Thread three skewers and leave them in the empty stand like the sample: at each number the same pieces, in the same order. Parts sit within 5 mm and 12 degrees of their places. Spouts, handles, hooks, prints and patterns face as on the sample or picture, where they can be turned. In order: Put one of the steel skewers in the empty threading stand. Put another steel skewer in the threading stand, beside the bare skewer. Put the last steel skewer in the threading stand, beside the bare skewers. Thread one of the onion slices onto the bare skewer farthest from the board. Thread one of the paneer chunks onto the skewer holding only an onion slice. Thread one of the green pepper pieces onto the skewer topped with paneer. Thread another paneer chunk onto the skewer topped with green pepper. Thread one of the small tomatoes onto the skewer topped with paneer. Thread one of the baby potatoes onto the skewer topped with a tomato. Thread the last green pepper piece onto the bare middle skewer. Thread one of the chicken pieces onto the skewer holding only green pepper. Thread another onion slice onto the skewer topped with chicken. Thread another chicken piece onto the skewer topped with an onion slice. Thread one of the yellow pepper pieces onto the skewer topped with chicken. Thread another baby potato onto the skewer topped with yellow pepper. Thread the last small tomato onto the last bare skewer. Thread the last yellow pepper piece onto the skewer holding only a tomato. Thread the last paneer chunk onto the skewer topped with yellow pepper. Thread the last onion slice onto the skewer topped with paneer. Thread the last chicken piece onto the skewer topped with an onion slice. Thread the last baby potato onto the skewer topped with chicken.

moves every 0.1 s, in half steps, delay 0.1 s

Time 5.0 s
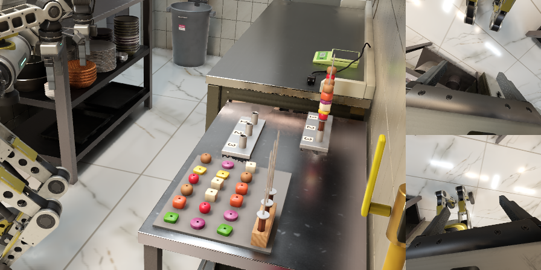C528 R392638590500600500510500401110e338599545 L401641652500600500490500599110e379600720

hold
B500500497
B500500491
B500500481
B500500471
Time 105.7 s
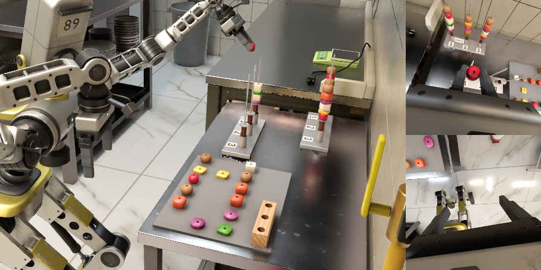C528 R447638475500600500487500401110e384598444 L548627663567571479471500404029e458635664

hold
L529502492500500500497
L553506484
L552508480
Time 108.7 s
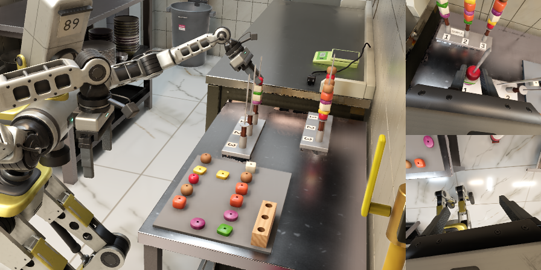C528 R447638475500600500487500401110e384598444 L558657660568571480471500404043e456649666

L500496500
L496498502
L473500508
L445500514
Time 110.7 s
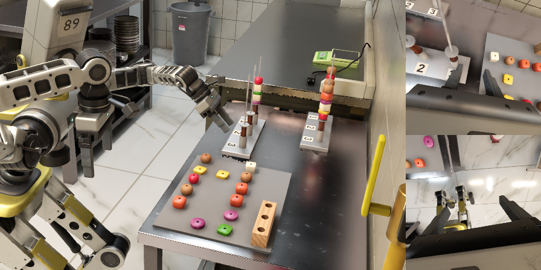C528 R447638475500600500487500401110e384598444 L529677599568571480471500404046e454659667

L537526400
L537526400e560514419
L534526403
L533522410
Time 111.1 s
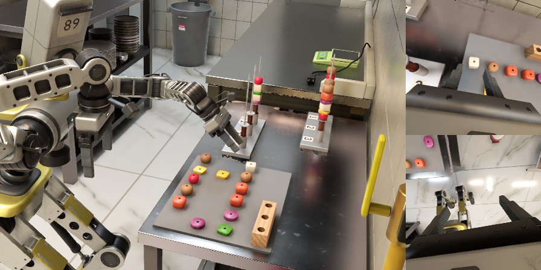C528 R447638475500600500487500401110e384598444 L536683577568571480471500404046e468664650

L526520426
L518514446
L510506471
hold
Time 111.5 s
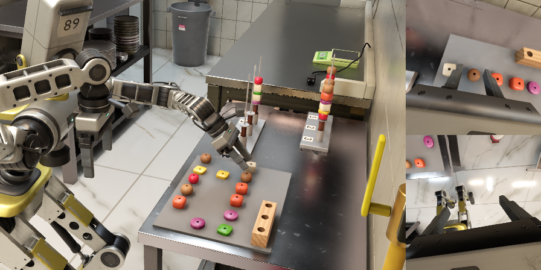C528 R447638475500600500487500401110e384598444 L542688561568571480471500404046e475666635

hold
hold
hold
L500518500
L500534500
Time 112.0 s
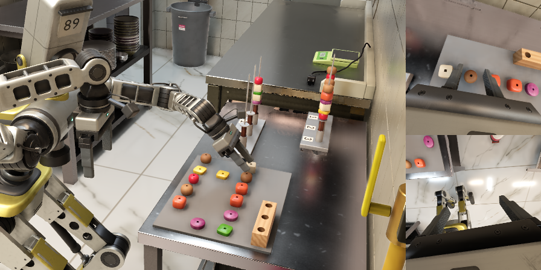C528 R447638475500600500487500401110e384598444 L542688560568571480471500404046e476666634

L500544503
L500544503
L500536500
L500524500
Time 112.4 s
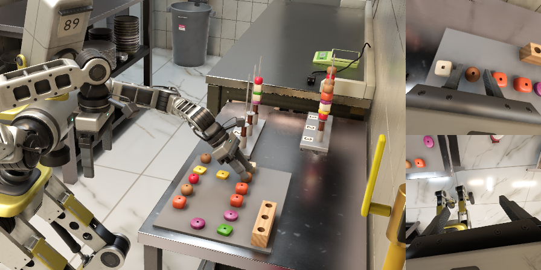C528 R447638475500600500487500401110e384598444 L542696560568571480471500404046e474670635

L499510499
hold
hold
L500500500500502500495
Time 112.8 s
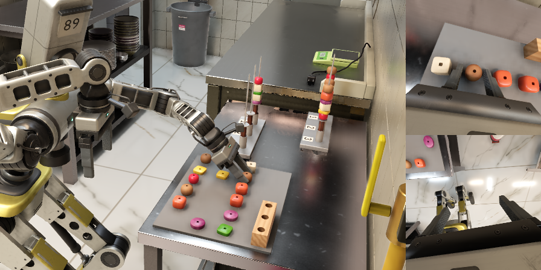C528 R447638475500600500487500401110e384598444 L542699560568571480471500404046e474672635

hold
L500500500500500500495
hold
L500500500500500500495
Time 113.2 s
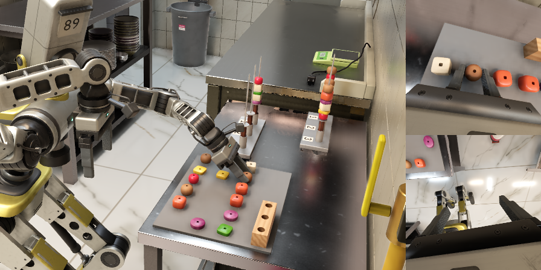C528 R447638475500600500487500401110e384598444 L542699560568571480471500404037e474672635

hold
L500500500500500500495
hold
L500496500500500500495
L500476500
L499448501
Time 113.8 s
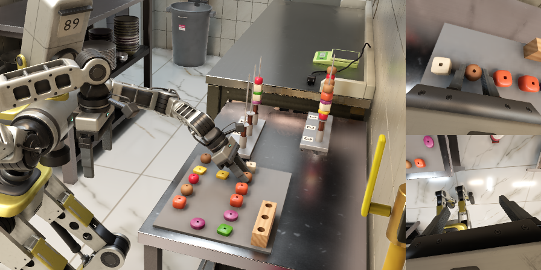C528 R447638475500600500487500401110e384598444 L542699560568571480471500404035e474672635

L495424511
L491410527
L483416550
L477428571
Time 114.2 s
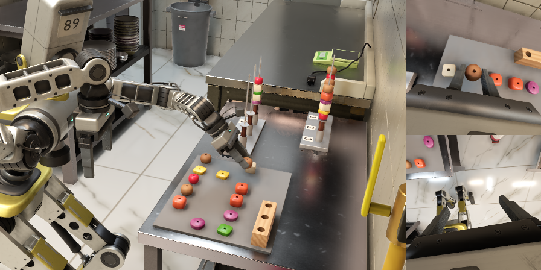C528 R447638475500600500487500401110e384598444 L541684562568571479471500404035e475665637

L472444586
L467452590
L466458592
L467458593
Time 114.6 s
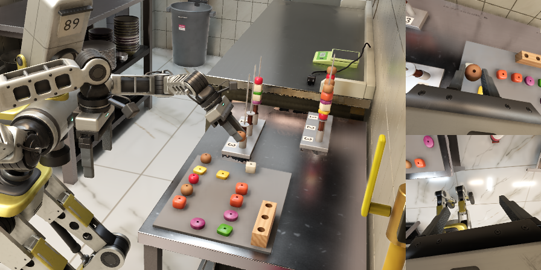C528 R447638475500600500487500401110e384598444 L535671579568570479471500404035e469660651

L470456596e443472567
L476456596e438470566
L485454595
L492452596
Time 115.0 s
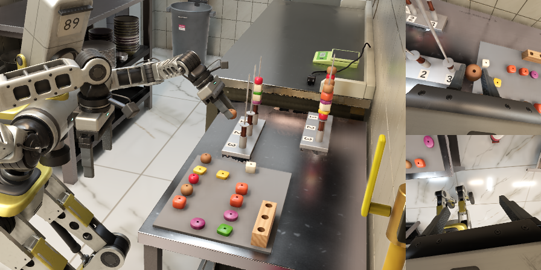C528 R447638475500600500486500401110e384599444 L529662600568571479471500404035e457654666

L500448596
L510450594
L520450593
L527450591
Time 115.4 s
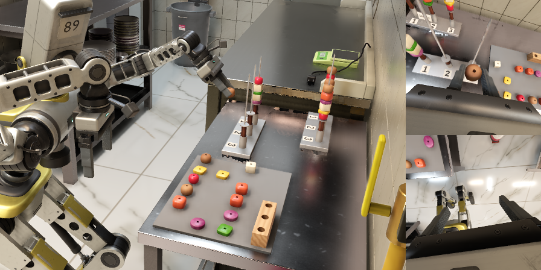C528 R447638475500600500487500401110e384599444 L529651620568571479471500404035e447650673

L534450590
L539452587
L544450585
L544450585
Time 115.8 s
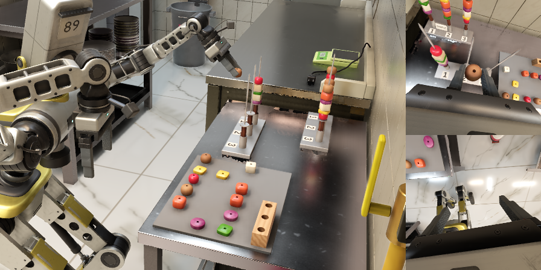C528 R447638475500600500487500401110e384599444 L536641639567571479470500404035e448648672

L542452584
L539454578
L533462561
L524474545
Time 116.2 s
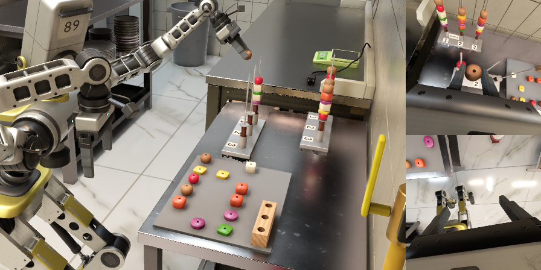C528 R447638475500600500487500401110e384599444 L545630657567571478470499405035e456641666

L515486525
hold
hold
hold
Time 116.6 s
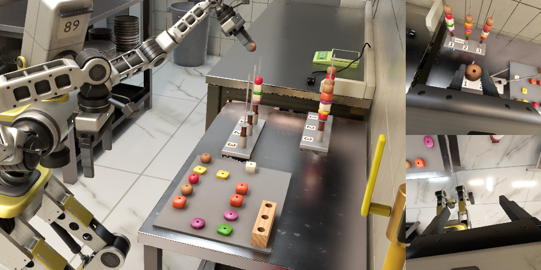C528 R447638475500600500487500401110e384599444 L549627663568571479471500404035e459636663

L527502492500500500492
L552504483
L550508481
L531510491
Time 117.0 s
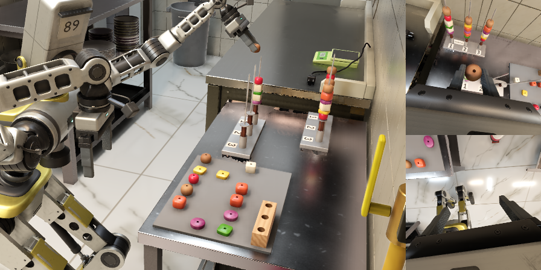C528 R447638475500600500487500401110e384599444 L554627661567571479470500405034e462633658

L514510500
L504512498
L500516500
L500522500
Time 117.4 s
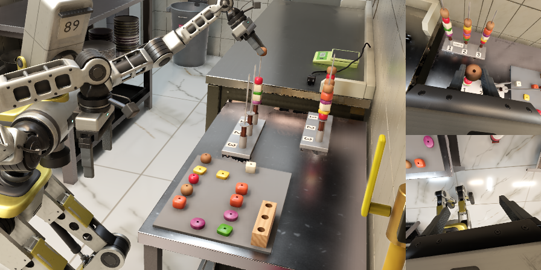C528 R447638475500600500487500401110e384599444 L558630660568571480471500404034e464633656

L501532501
L500538503
L500528503
L500514500
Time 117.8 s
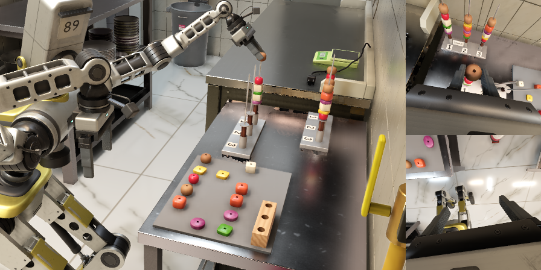C528 R447638474500600500487500401110e384599444 L558635660568570479471501404034e463638659

hold
hold
L501526501
L500548500
